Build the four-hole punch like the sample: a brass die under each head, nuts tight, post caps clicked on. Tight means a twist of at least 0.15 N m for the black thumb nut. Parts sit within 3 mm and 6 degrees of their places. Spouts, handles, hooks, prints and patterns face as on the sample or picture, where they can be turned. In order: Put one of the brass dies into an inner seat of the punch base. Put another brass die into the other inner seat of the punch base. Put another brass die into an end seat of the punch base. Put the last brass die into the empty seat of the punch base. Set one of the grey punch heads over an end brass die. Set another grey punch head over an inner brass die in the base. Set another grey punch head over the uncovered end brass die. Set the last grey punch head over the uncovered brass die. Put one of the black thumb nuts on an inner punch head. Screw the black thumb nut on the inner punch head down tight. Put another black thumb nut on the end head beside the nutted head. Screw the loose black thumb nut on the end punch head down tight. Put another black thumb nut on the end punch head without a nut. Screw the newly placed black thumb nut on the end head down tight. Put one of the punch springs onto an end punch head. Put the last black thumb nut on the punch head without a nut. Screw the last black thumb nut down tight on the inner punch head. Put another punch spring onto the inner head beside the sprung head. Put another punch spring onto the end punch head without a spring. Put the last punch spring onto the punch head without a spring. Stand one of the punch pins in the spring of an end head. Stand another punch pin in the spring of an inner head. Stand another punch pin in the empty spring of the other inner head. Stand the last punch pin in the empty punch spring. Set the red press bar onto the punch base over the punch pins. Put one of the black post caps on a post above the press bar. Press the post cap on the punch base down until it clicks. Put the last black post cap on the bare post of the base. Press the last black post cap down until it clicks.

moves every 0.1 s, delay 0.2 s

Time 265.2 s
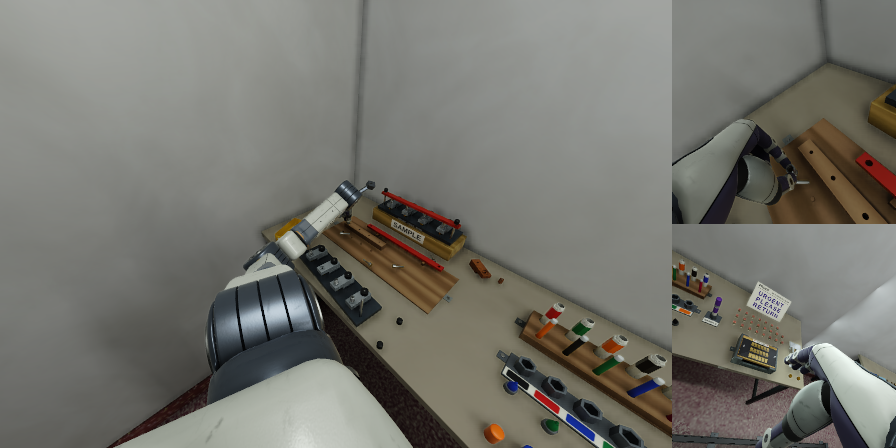C536 R614543140500600500592500539096t515488623i521606624m504606625r487607622l472604602e554558097 L510631432524597511543500410000t515463624i516443625m507455565r490458558l478459552e452606342 E567536

L479499455500517500500i501510496
L479500454499517500500
L478501453499517500500
L478502452500516500500e469504456
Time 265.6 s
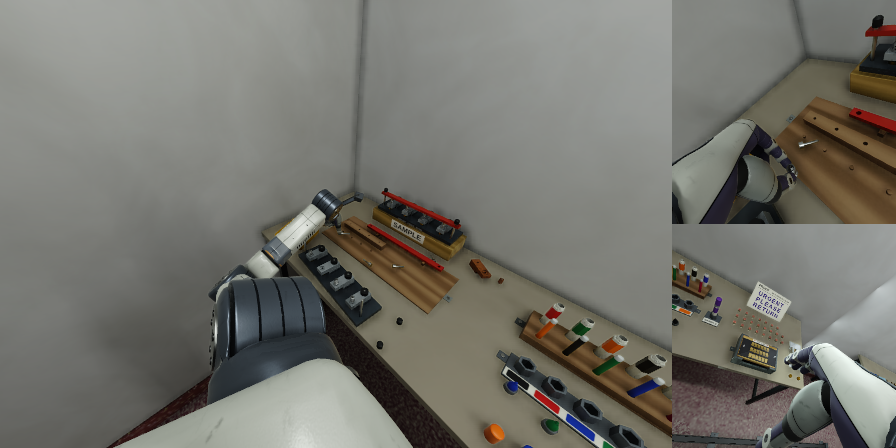C536 R614543140500600500592500539096t515488623i521606624m504606625r487607622l472604602e554558097 L501630413526597506520500402000t515463624i516443625m507455563r490457556l478459551e437611327 E567536

L478503452500514500500e470502454
L480504456499511500500e476501457
L483506461499508500500e481501459
L488508473499505500500
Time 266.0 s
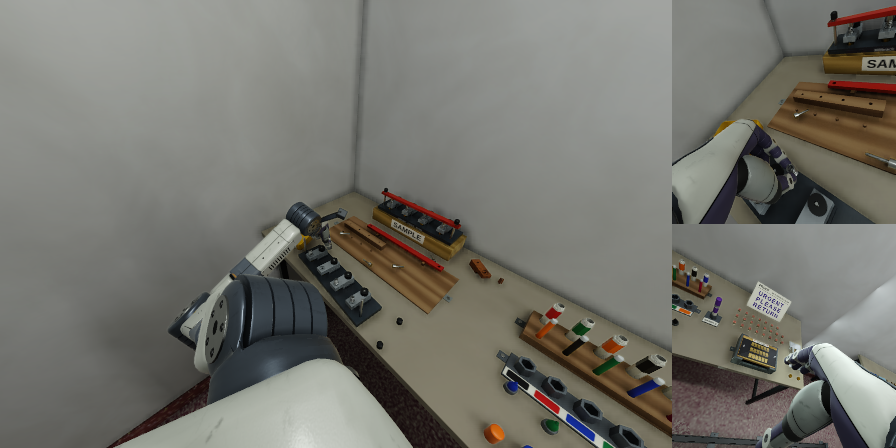C536 R614543140500600500592500539096t515488623i521606624m504606625r487607622l472604602e555558097 L492630393526597500499501400000t515463624i516443625m507455563r490457556l478459551e426613308 E567536

L493508485500503500500t502494498i501507498
L497506494t502496499i501504499m500500501
Lm500500502r500500501l501500501
L500501501499500500500t501496499m500501503r500501502l501501502
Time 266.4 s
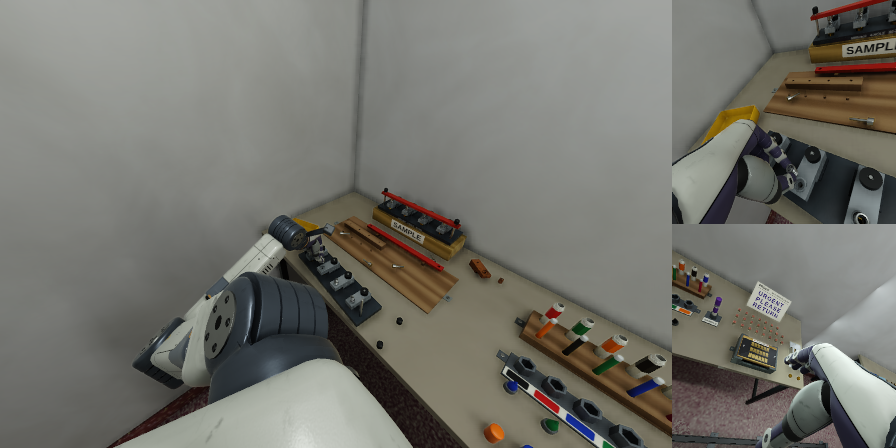C536 R614543140500600500592500539096t515488623i521606624m504606625r487607622l472604602e555558097 L487633383526597498492500400000t515463624i516442625m507455563r490457556l478459551e422613299 E567536

L500500500
hold
L500501499497500499500
L500505496491500498500
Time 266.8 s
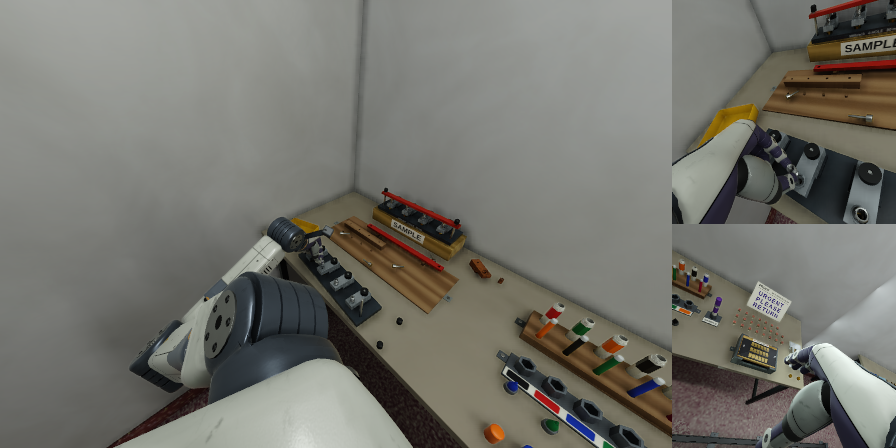C536 R614543140500600500592500539096t515488623i521606624m504606625r487607622l472604602e554558097 L487633383526597498492500400000t516464624i516442625m507456566r490458558l478460553e422613299 E567536

L500506495488500497500
L499505497
L499504500
L499505502
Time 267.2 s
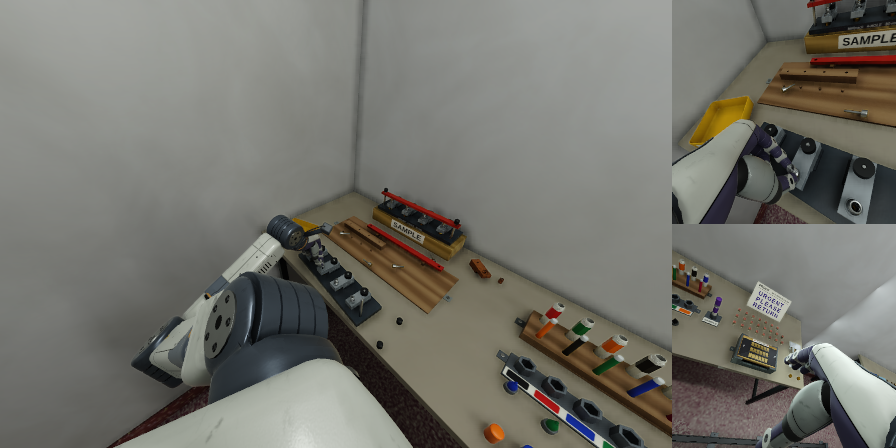C536 R614543140500600500592500539096t515488623i521606624m504606625r487607622l472604602e554558097 L487635381528595487492488401000t516464624i516442625m507456566r490458558l478460553e422612301 E567536

L500505501503500501500
L501504497509500504500
L502501495512500505500
Lt500495498m500500501r500500501l500500501
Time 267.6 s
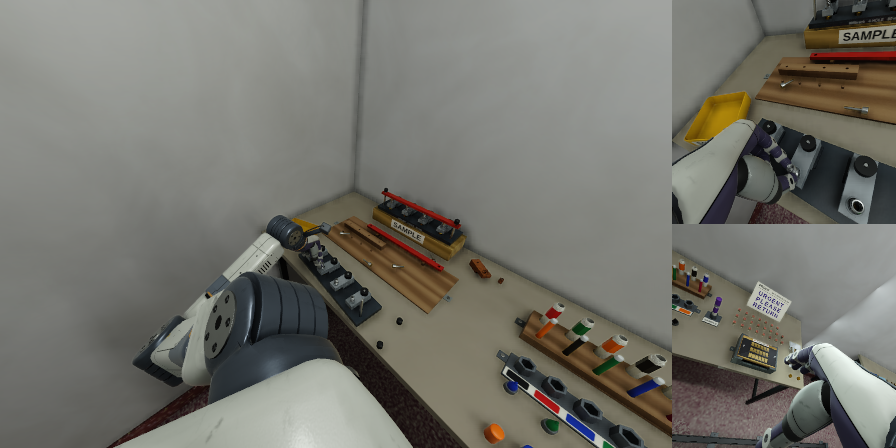C536 R614543140500600500592500539096t515488623i521606624m504606625r487607622l472604602e554558097 L487637382528595489492491401000t516464624i516442625m507456566r490458558l478460553e422613299 E567536

Lt500494498i500506498
Lt500496499i500504499
hold
hold
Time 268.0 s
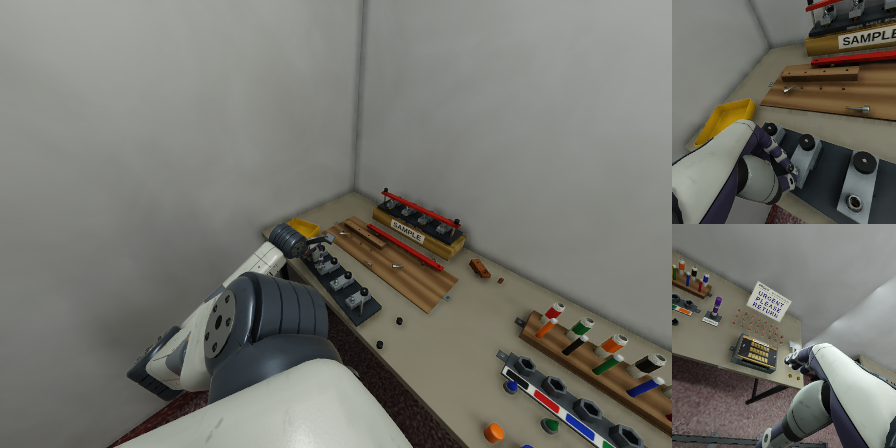C536 R614543140500600500592500539096t515488623i521606624m504606625r487607622l472604602e554558097 L487637381524597498492500400000t515464624i516442625m507456567r490458559l478460554e422614296 E567536

Lt500498500i500501500
Lt500501500i500499500
Lt500503500i500497500
Lt500505500i499496500
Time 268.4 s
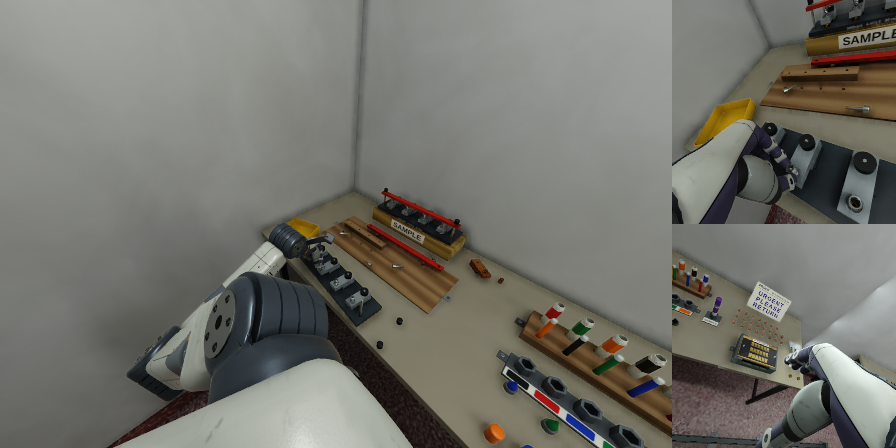C536 R614543140500600500592500539096t515488623i521606624m504606625r487607622l472604602e554558097 L487637381524597498492499400000t515464625i516442626m507456567r490458559l478460554e422614296 E567536

hold
Li499497500m500500502r500500502l500500502
Li500498500m500499503r500501505l501501504
Lt500501500m499499504
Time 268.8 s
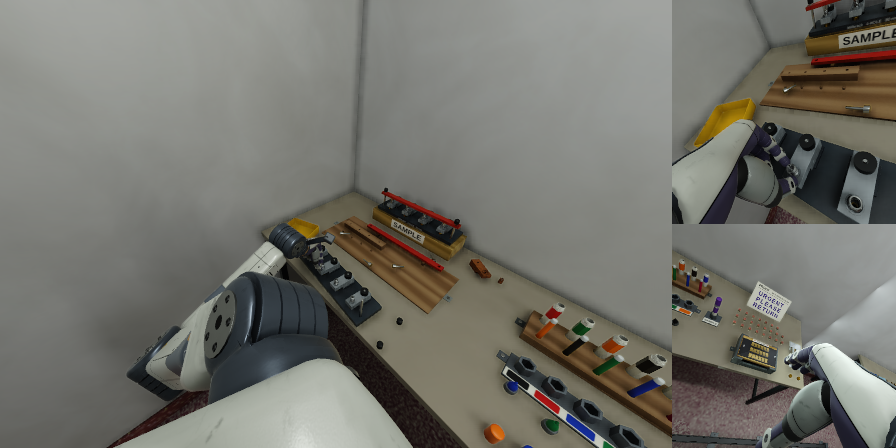C536 R614543140500600500592500539096t515488623i521606624m504606625r487607622l472604602e554558097 L487637381524597497492499400007t515469625i515438626m507456567r490458559l478460554e422614296 E567536

Lr500502503l501501503
Lm500500502r500500502l500500502
Lm500500502r500500502
L500499500l500500501
